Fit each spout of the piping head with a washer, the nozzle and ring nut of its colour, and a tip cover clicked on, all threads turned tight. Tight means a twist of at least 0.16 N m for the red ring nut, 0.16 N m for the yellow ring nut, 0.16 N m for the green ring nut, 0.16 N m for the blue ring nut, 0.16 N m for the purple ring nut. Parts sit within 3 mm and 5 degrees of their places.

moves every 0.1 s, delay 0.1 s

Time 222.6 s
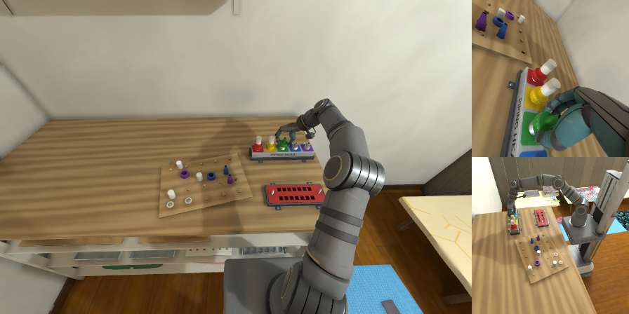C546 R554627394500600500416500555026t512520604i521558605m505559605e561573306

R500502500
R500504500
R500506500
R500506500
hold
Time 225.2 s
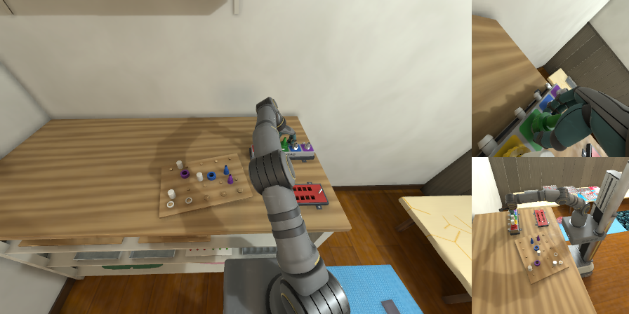C546 R554629394499600500600501503027t512518605i520557605m505558605e521577311

R500501499500499499500t502499500i500502500m500501500
R501501499500472500500t502498500i500502500m500501500
R500500499500450500500t501498500i500503500m500502500
R500500499500437500500t500496500i500504500m500504500
R500501498500430500500m500503500
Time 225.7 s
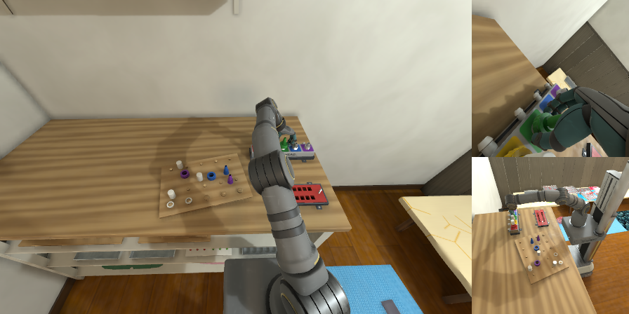C546 R554629394500600500598500518033t514515605i520561605m505561605e520577311

R499501498500428500500
R499501499500427500500t499500500i500502500
R499500499500428500500m500501500
R500499500501429500500
R501497501502430500500
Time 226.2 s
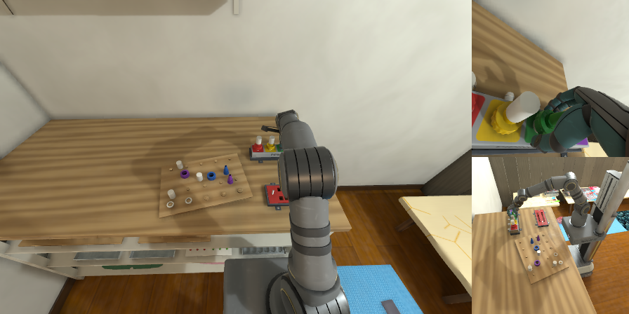C546 R553631394499600498543502590038t513513605i520564605m505564605e531560297

R502496502502430501500
R502495502502428501500
R502495502502427502500t500506499i500496500m500496500
R501496502502426503500i500495500
R502497501501434503500t500506500m500496500
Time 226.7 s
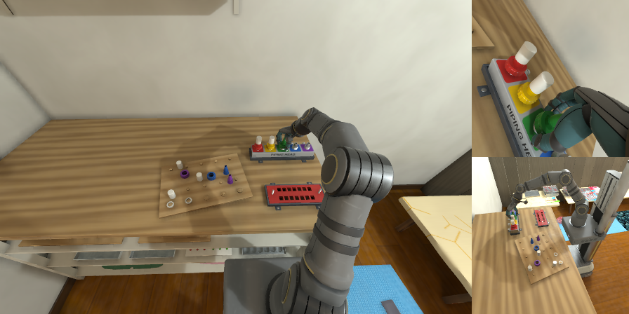C546 R553630394502600498453503588035t513516605i520563605m505563605e552562297

R503498500501454503500t500499500i500495500m501496500
Ri500495500m501496500
R502500499500490502500i500498500m500498500
Rt500507499i500497499m500498499
Rt500515497i499494498m499495498
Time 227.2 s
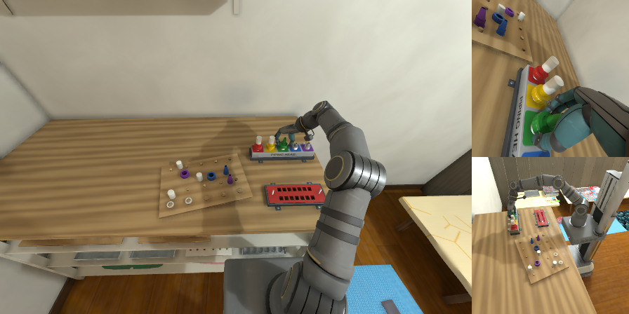C546 R553629394500600500417500555031t513516604i520559606m505559605e562573306

Rt501521495i499491498m500492497
R501500500500508500500t501518496m500491497
R500499501500528500500t501518496i499490498m500490497
R500500500500549500500
R500500500500564500500t501518495
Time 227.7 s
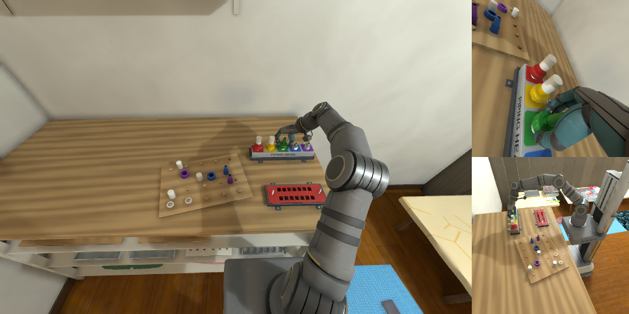C546 R553630394500600500424500566027t513519604i521558605m506559605e561571305

R501500499500570500500
R501500499500571500500
R501500499500571500500
R501500500501571500500
R501500500501571499500
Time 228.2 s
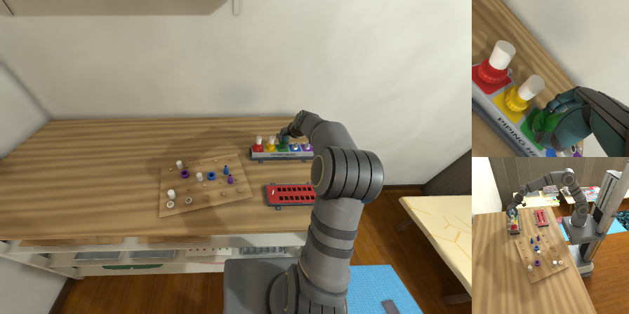C546 R553630394500600498505502600027t512519604i521558605m505559605e546559295

R501499500501572499500
R501499500501573498500
R501499500501574497500t503518495i498490497
R501499500500574497500
R501498501500572497500
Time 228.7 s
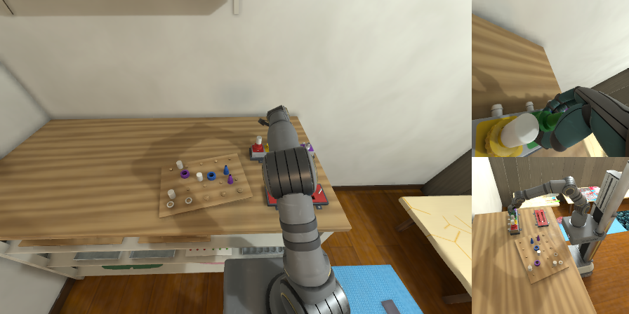C546 R554630394498600500584502555027t513519604i521558605m505559605e525564300

R500498501500568498500t502516496i498493498m500493497
R500499500500551498500t501507499i499497500m500497499
R500500499499529499500t501500500i501501500m500501500
R500499499499498500500t502499500i501502500m500501500
R500500499499471500500t502499500i501503500m500502500
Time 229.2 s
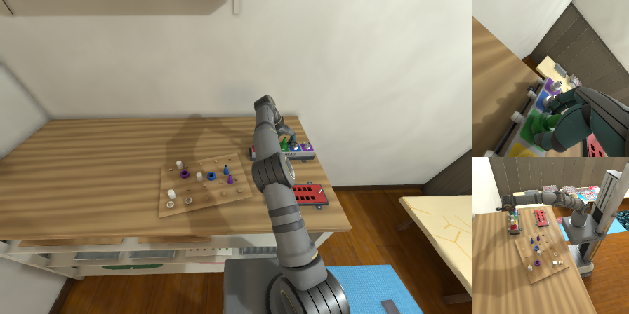C546 R554629394500600501599500487029t511516605i521558605m505559605e523584316

R499499499499449500500t501499500i500503500m500502500
R500500498500437500500t500497500i500505500m500504500
R499501498500430500500
R499501498500427500500
R498502499500427500500i500502500
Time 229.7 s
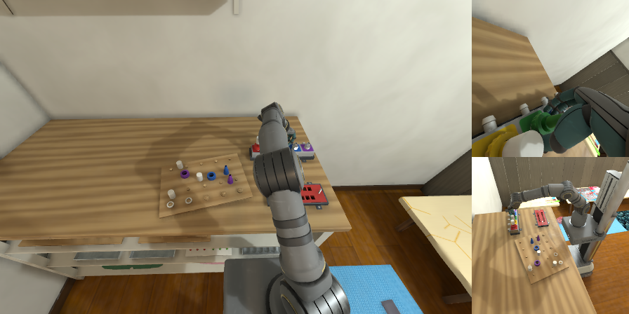C546 R554629394499600499585501552037t513513605i521563605m505563605e522568304

R499500499500428500500t500501500i499501500m500501500
R500499500501429500500
R501497500501430500500
R502496501502430501500
R502495502502428501500
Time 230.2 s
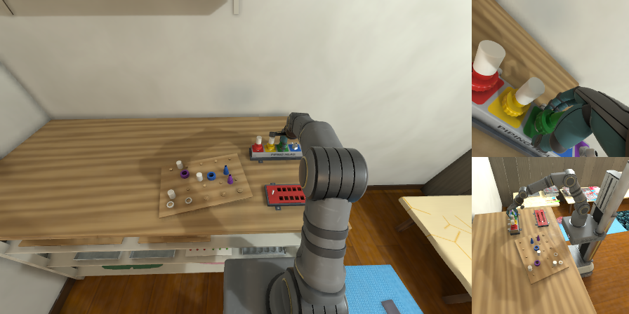C546 R553631393501600497508503600038t513514605i520564605m505564605e540558295

R501496502502427503500t500505500i500496500m500496500
R501496502502426503500m500495500
R502497501501434503500t500505500i500496500m500495500
R503498500501454503500t500502500i500496500m500495500
Rt499500500i500496500m500495500
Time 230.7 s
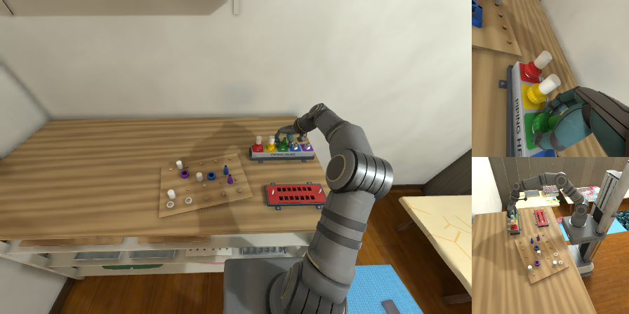C546 R553629394502600500425502567031t513517605i520560605m505560605e559568302

R502500499500490502500i500496500m500500499
Rt500507499i500498500m500497499
Rt501515497i499496499m500494498
Rt501521495i499492498m500490497
R501500500500508500500t501517496
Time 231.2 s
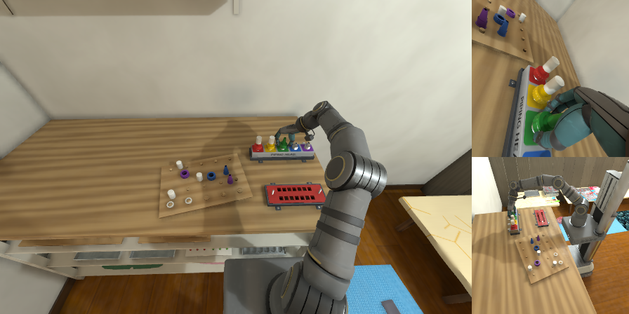C546 R553629394500600500416500555028t513519605i520559605m505560605e562573306

R500500501500528500500t500511497i499493498m500492497
R500500501500549500500
R500500500500564500500
R501500499500570500500t501513497i499495499m499493498
R502500499500571500500
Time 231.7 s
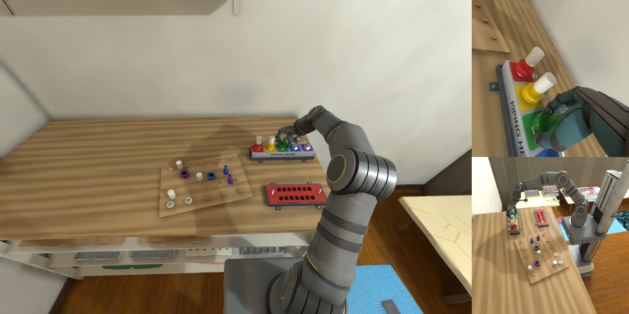C546 R553630394500600499451501587027t512518604i520558605m506559605e557565300

R502500499501571500500t502515497i499494499m499492498
R501500499501571500500t502517496i499492498m500490497
R501499500501571499500
R501499500501572499500i498491498e436517515
R501498500501573498500
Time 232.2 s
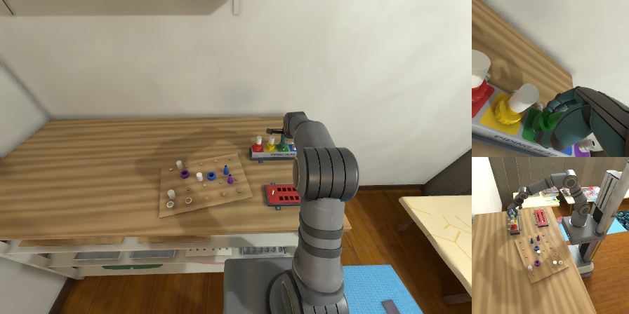C546 R553630394498600499540502591027t513520604i521559605m506560605e537558295

R501498500501574497500i498491498
R501498500500574497500
R501498500500572497500
R500498500500568498500t500516496i499493499m499492498
R500499499500550498500t500507498i500498499m500497499
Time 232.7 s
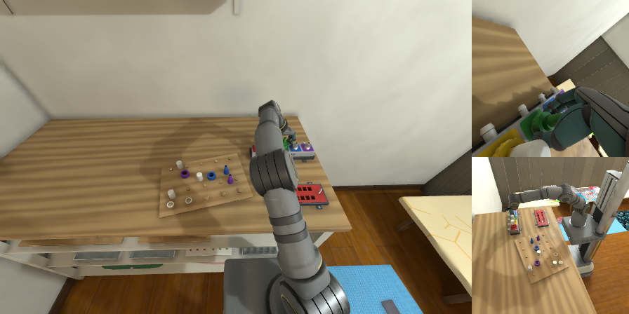C546 R554629394499600500598501519027t513518605i520557605m506558605e520572307

Rt501500500i500501500m500501500
R500499499499498500500t502499500i500502500m500501500
R500499499499471500500t502499500i500503500m500502499
R500499499499449501500t501499500i500503500m500502500
R500500498500437500500t501497500i500504500m500504500
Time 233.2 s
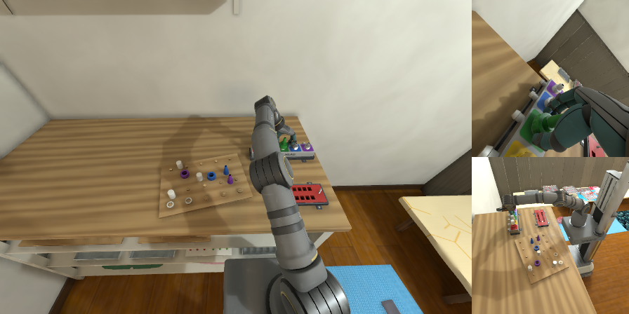C546 R554629394500600500600500502032t513516605i520560605m505560605e521582314

R500501498500430500500
R499501498500427500500t500498500
R498502499500427500500i500501500
R499500500500428500500t499500500i500501500
R500499500501429500500t499501500i500501500
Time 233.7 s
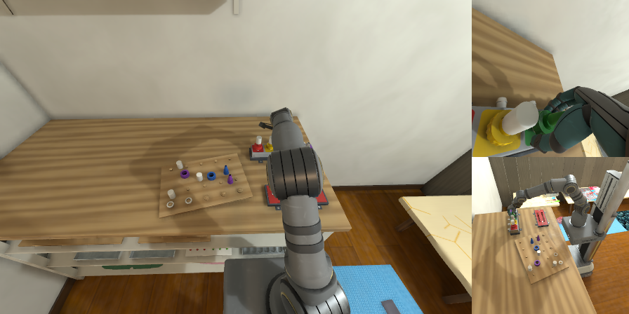C546 R554630394499600498559502580038t514513605i520563605m506564605e526562298

R501497501502430500500
R502496501502429501500
R501495502502428501500
R501495502502427502500t500505500i500496500m500495500
R501495502502426503500t500506500
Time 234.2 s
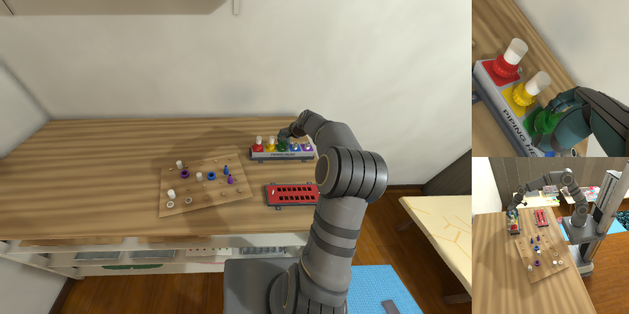C546 R553630394502600498471503596037t513514605i520564605m505564605e548560296

R502497501501434504500i500495500m500495500
R503498500501454503500t500502500i500496500m500495500
Rt499500500i500496501m500499500
Rt499503499i500499500m500498499
Rt500511498i499496499m500495498
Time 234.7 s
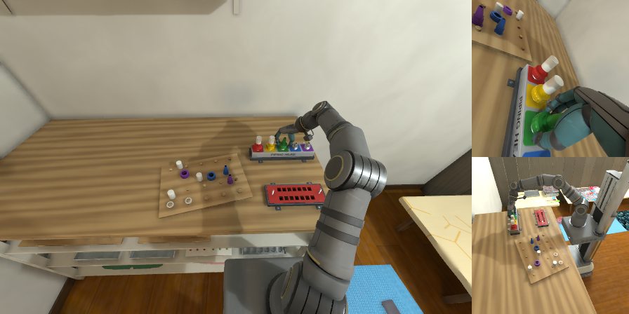C546 R553629394501600501417500556030t513517605i520559606m505560606e561572305

Rt501518496i499493498m500491497
Rt501520494i499490497m500489496
R500499500500508500500t501514497i499493498m500491497
R500499500500528500500t501512497m500492497
R500499500500548500500
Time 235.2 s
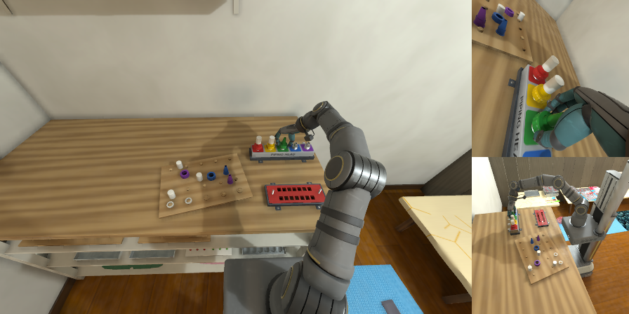C546 R553630394500600500418500558027t513520604i520559605m506560605e561573306

R500500500500563500500
R501500499500570500500t501515497m499492498
R501500499500572500500t502517495i499493498m499491497
R501500499501572500500t502519495i499492498m499490497
R501500500501571500500t503518495i499491498m500490497
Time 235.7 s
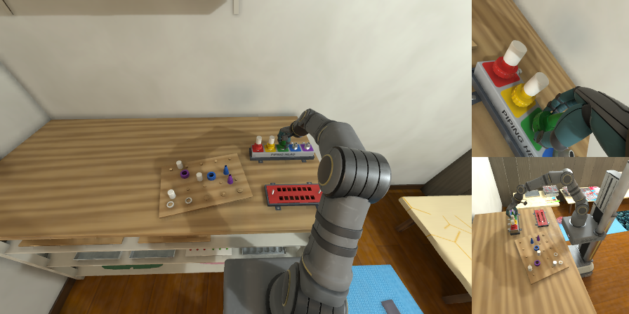C546 R553630394501600498486502599027t513520604i520559605m505559605e550560296

R501499500501571500500i498490498
R501499501501572499500
R501498501501573498500
R501498501501574497500
R501498500501574497500
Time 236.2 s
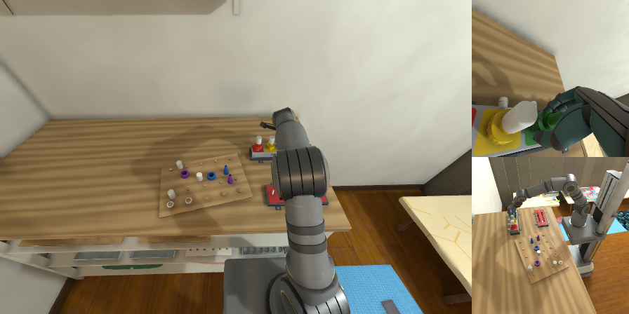C546 R554630394497600499571503570027t514520604i520559605m505559605e528561298

R501498500500572497500
R500498500500568497500t501516496i499493498m500493498
R500499500500551498500t501507499i500497499m500497499
R500499499500529499500t501500500i500501500m500501500
R500499499499498500500t502499500i500502500
